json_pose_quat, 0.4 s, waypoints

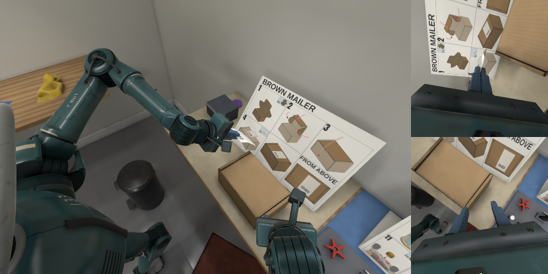R 492 -177 983, 45 29 -84, 72 -68 15, 51. L 559 88 1023, 80 -4 -60, -60 0 -80, 0. Base. Camera 279 -202 1502, 32 55 -77, 83 -55 -5
{"right": {"position": [0.492, -0.177, 0.983], "rotation": [0.040, -0.874, -0.399, -0.276], "gripper": 0.051}, "left": {"position": [0.559, 0.088, 1.023], "rotation": [0.303, -0.626, 0.641, -0.327], "gripper": 0.000}, "base": [0.000, 0.000, 0.000]}

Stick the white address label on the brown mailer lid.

{"right": {"position": [0.508, -0.210, 0.990], "rotation": [0.098, -0.901, -0.296, -0.303]}, "left": {"position": [0.515, -0.060, 1.024], "rotation": [0.310, -0.626, 0.636, -0.329]}}
